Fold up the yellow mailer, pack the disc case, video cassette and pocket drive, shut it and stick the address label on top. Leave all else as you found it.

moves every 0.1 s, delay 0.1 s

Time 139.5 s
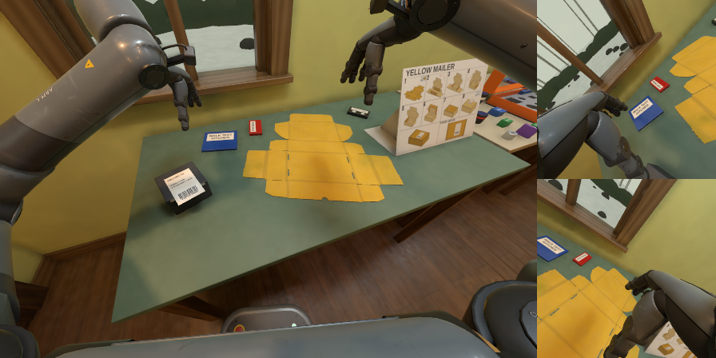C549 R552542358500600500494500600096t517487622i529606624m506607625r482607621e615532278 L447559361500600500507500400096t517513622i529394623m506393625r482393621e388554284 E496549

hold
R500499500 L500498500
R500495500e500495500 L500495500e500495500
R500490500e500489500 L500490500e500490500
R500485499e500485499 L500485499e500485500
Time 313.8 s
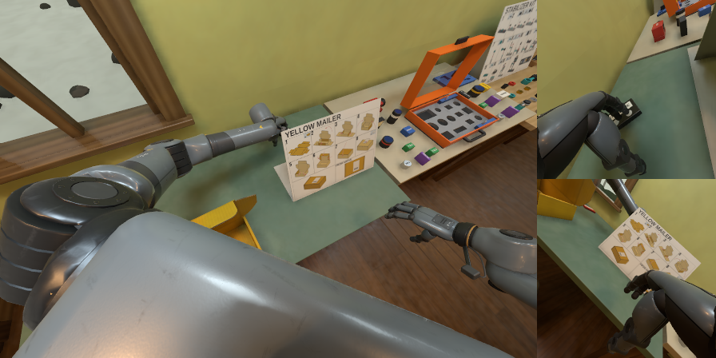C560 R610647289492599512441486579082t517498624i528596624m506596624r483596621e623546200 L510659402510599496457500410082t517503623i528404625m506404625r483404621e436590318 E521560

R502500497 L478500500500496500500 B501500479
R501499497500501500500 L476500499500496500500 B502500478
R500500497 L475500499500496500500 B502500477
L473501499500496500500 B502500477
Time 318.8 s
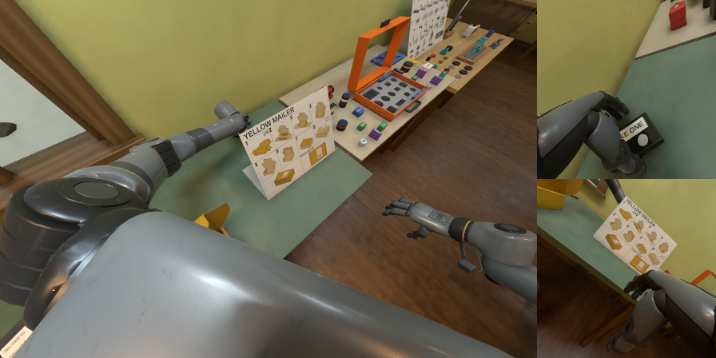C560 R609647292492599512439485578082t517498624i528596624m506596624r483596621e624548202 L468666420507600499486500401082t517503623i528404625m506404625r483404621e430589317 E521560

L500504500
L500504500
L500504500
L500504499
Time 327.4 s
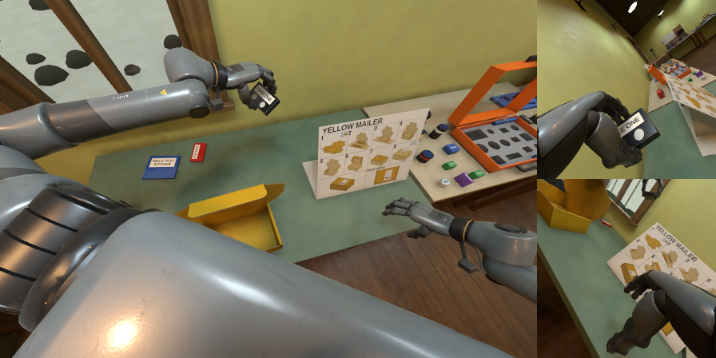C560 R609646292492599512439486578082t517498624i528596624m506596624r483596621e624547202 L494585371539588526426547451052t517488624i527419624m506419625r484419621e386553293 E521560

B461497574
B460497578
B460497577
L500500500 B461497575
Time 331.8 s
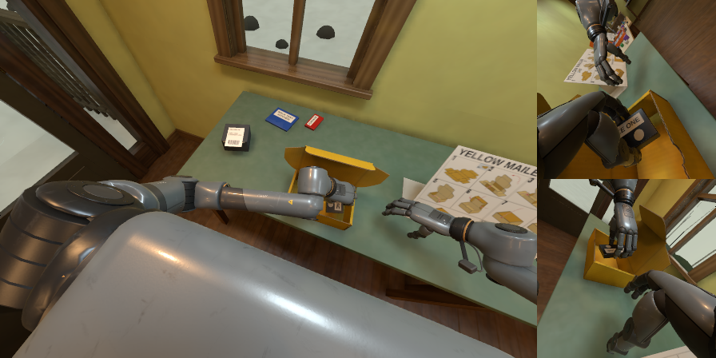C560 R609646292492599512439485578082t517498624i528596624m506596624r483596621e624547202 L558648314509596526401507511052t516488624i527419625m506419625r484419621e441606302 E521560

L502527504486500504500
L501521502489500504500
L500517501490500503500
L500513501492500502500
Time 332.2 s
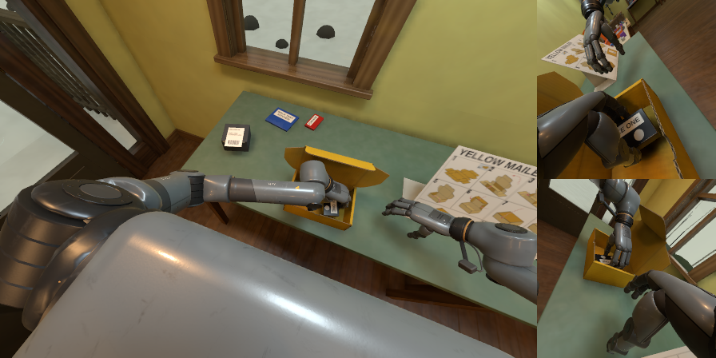C560 R609646292492599512439486578082t517498624i528596624m506596624r483596621e623547202 L558661316503600506401502510052t516488624i527419625m506419625r484419621e446604305 E521560

L500510501494500502500
L500506501
L500501500499500500500
hold
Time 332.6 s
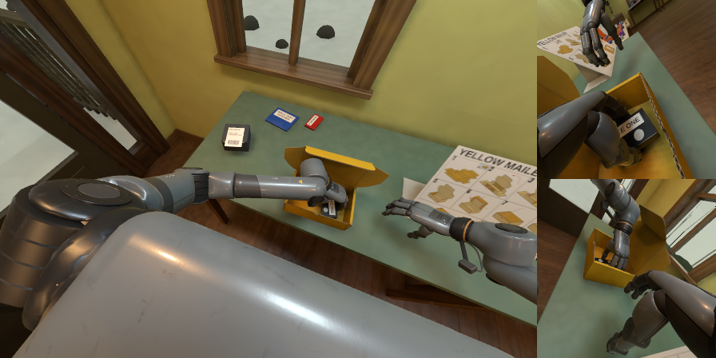C560 R609646292492599512439486578082t517498624i528596624m506596624r483596621e623547202 L558665316500600496400500510052t516488624i527419625m506419625r484419621e448603306 E521560

hold
hold
L500502501
L500504500
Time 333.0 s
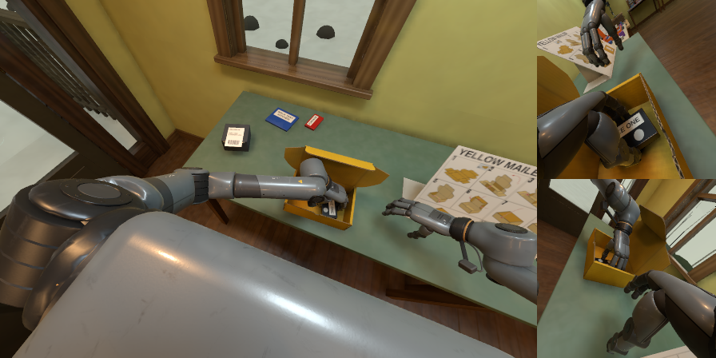C560 R609646292492599512439485578082t517498624i528596624m506596624r483596621e624547202 L558665316500600496400501510052t516488624i527419625m506419625r484419621e448603306 E521560

L500504500
L500504500
L500504499
L500504499
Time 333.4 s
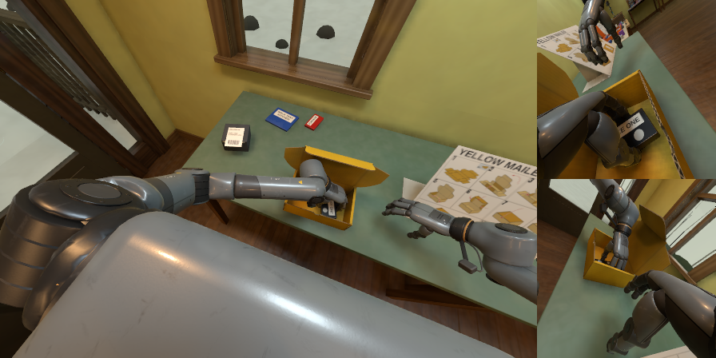C560 R609646292492599512439485578082t517498624i528596624m506596624r483596621e623547202 L558667316500600496400501510052t516488624i527419625m506419625r484419621e449604306 E521560

Lt503475496i500514498r499503499
L499499500
hold
hold
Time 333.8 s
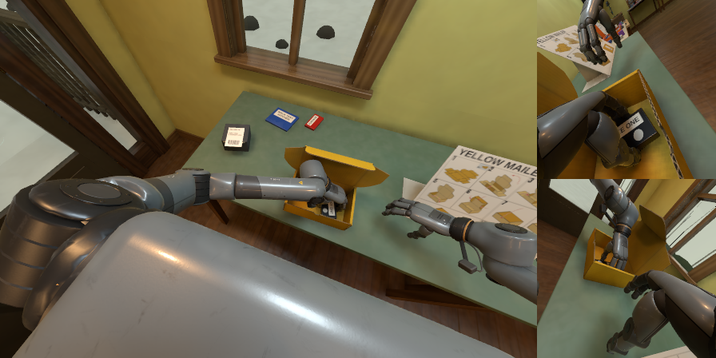C560 R609646292492599512439485578082t517498624i528596624m506596624r483596621e624547202 L558667316500600496400500510052t516488624i527419625m506419625r484419621e449604306 E521560

hold
L500500500
hold
Lt501487499i500507500m500505499r500501500
Lt499500500i500501500m500501500r500500501
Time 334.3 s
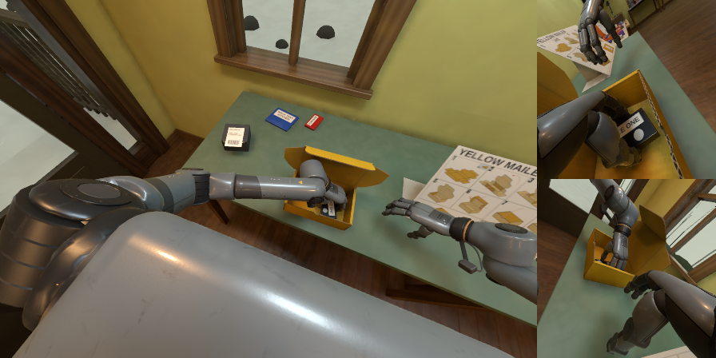C560 R609646292492599512439485578082t517498624i528596624m506596624r483596621e624547202 L558667316500600496400500510052t517488624i527419625m506419625r484419621e449604306 E521560

Lt500501500i500499500m500499500r500499500
Lt500501500i500498500m500498500r500498500
Lt500501500i500498500m500497500r500497499
Lt500502500i500497500m500497500r500497500
Lt500507500i501493500m500493500r499493500
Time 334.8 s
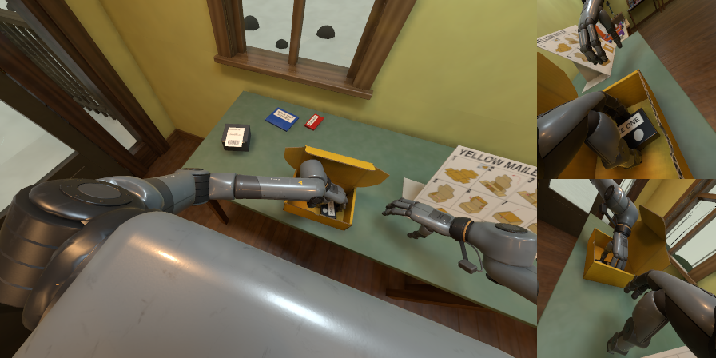C560 R609646292492599512439485578082t517498624i528596624m506596624r483596621e624547202 L558667316500600496400501510057t516491624i527417625m506417625r484417621e449604306 E521560

Lt501506500
hold
Lt500501500
L499494500503500499500
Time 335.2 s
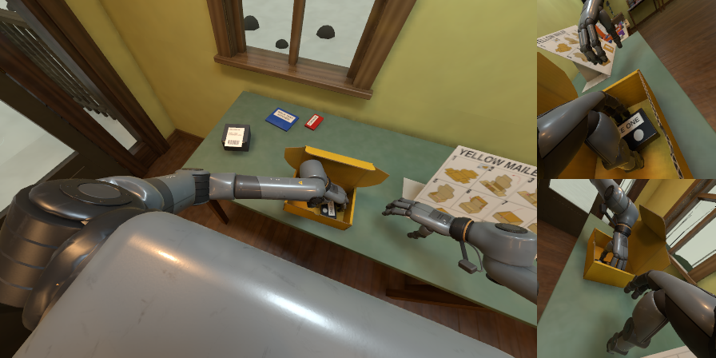C560 R609646292492599512439485578082t517498624i528596624m506596624r483596621e623547202 L558667316500600496400501510070t517497624i527411625m506411625r484410621e449604306 E521560

L499484499508500498500
L499474498513500496500
L499468498516500495500
L498466496516500495500
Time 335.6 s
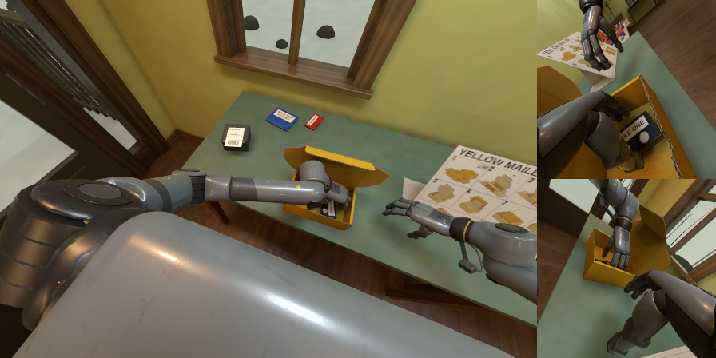C560 R609646292492599512439485578082t517498624i528596624m506596624r483596621e623547202 L558661316504600507401503510070t517497624i527410625m506410625r484410621e445604304 E521560

L497467492515500495500
L487474496510500497500
L468485505
L454491512499500501500
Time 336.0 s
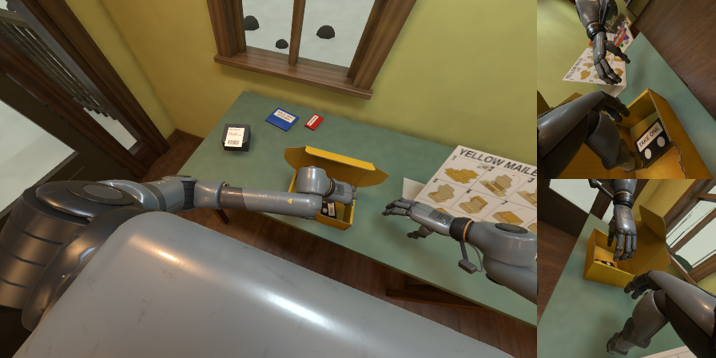C560 R609646292492599512439485578082t517498624i528596624m506596624r483596621e623547202 L556647315510595528401507511070t517497624i527410625m506410625r484410621e439606302 E521560

L446493515497500501500
L443493516497500501500
L443492516497500501500
L446488519496498500500
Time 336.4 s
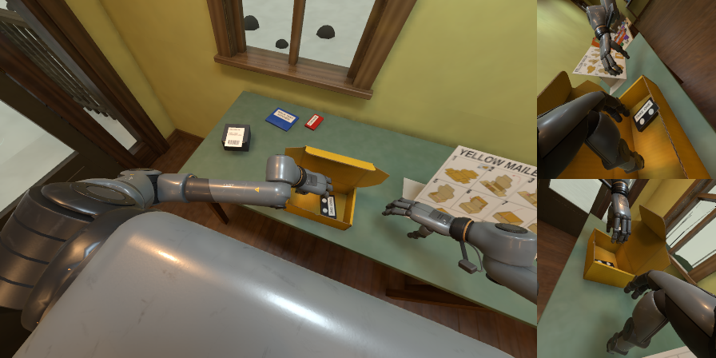C560 R609646292492599512439485578082t517498624i528596624m506596624r483596621e624547202 L533643320510596526401507511070t517497624i527410625m506410625r484410621e417597302 E521560

L451482525494494497500
L456476530493490494500
L461470534493487492500
L465467535493486491500
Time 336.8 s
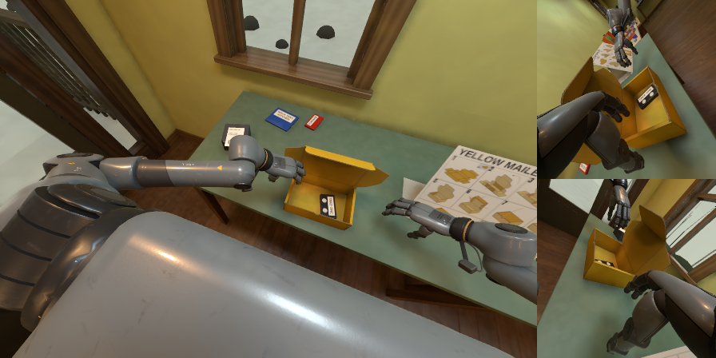C560 R609646292492599512439485578082t517498624i528596624m506596624r483596621e624547202 L511635331513597520401513502070t517497624i527410625m506410625r484410621e397578300 E521560

L466466536492485491500
L467466536493485490500
L470465536494486490500
L478461535496486491500
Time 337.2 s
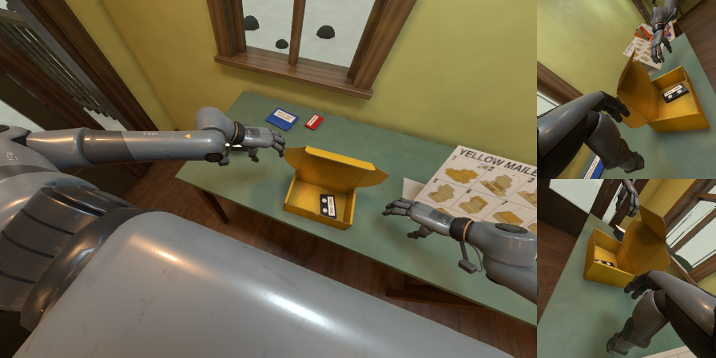C560 R609646292492599512439485578082t517498624i528596624m506596624r483596621e624547202 L497619346524596513406526478070t517497624i527410625m506410625r484410621e387556296 E521560

L491455534500486491500
L501454531502487492500
L505455529503489492500
L506460525504490493500
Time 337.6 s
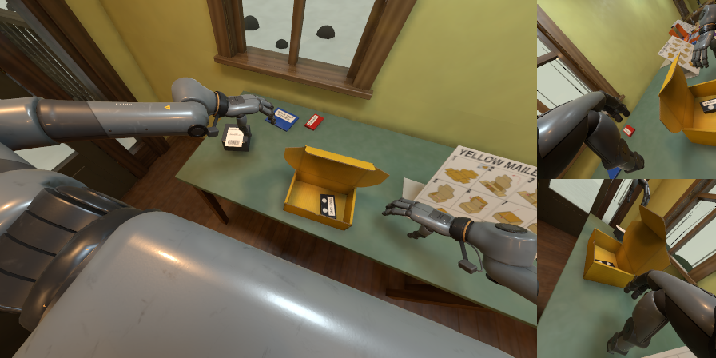C560 R609646292492599512439485578082t517498624i528596624m506596624r483596621e624547202 L492600361534592517417538459070t516497624i527410625m506410625r484410621e385543294 E521560

L505469520503492495500
L502480514502494497500
L501490506
hold
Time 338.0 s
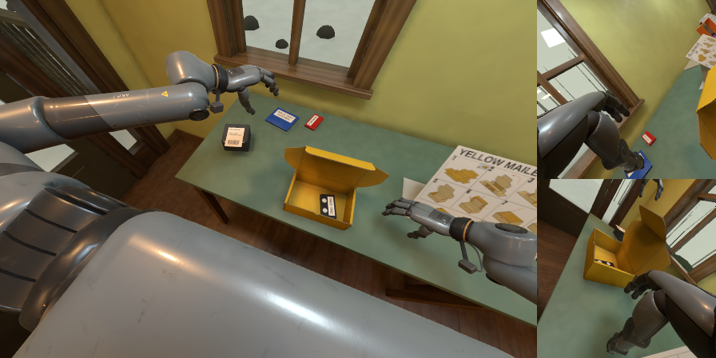C560 R609646292492599512439485578082t517498624i528596624m506596624r483596621e624547202 L494586370539589525426546451070t516497624i527410625m506410625r484410621e385549294 E521560

hold
hold
hold
B501500499
B506500492
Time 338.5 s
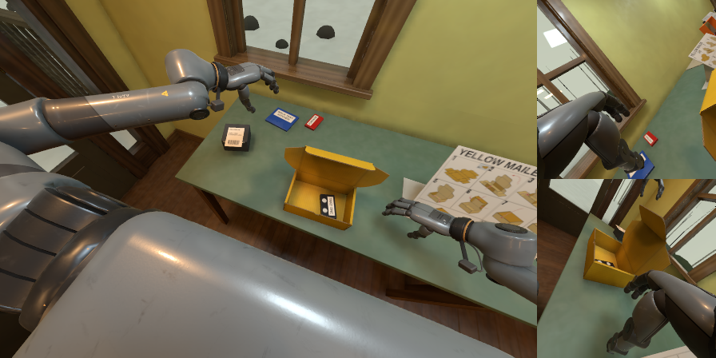C560 R609646292492599512439485578082t517498624i528596624m506596624r483596621e624547202 L494585371539589526426546451070t516497624i527410625m506410625r484410621e385550294 E521560

B516500479
R501501501 L502501502 B527499463
L504503504500500500500 B537498449
R503503502 B546497440
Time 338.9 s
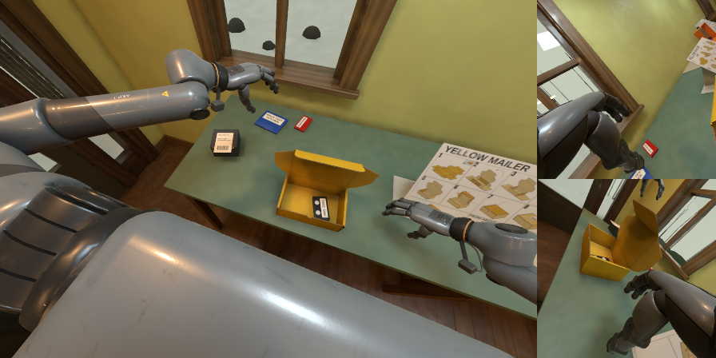C560 R609646292492599512439486578082t517498624i528596624m506596624r483596621e624547204 L495585371539588526426547451070t516497624i527410625m506410625r484410621e384550291 E521560

L503501502 B551497435
R502500500 B553497432
L501499499 B553497431
L501499499 B551497434
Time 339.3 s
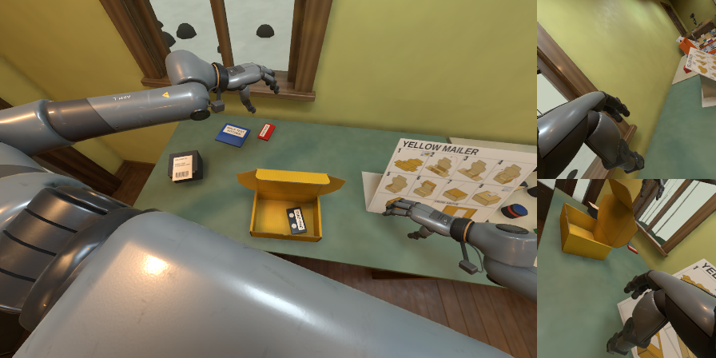C560 R609646292492599512439486578082t517498624i528596624m506596624r483596621e623547202 L495586371539588526426547451070t516497624i527410625m506410625r484410621e383551288 E521560

B546497441
B538498452
B528499465
R498498498 L497498496 B517499479
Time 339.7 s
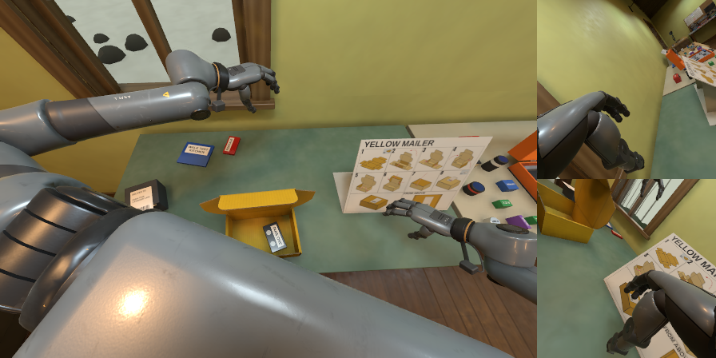C560 R609646291492599512439486578082t517498624i528596624m506596624r483596621e622547201 L495586370539589526426546451070t516497624i527410625m506410625r484410621e383551291 E521560

R497498498 B507500492
L496498497
R498499499
hold
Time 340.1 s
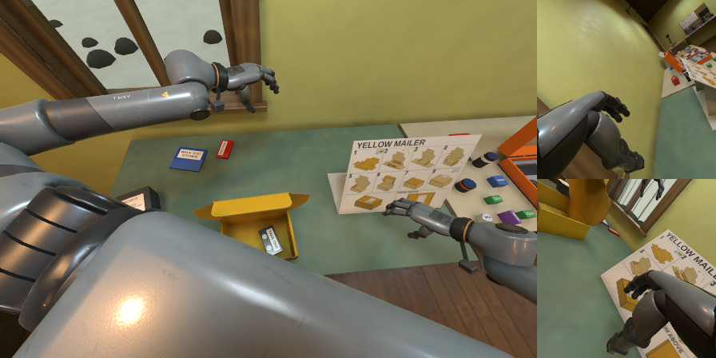C560 R609646292492599512439485578082t517498624i528596624m506596624r483596621e624547202 L494585371539588526426547451070t516497624i527410625m506410625r484410621e386550295 E521560

hold
hold
hold
hold
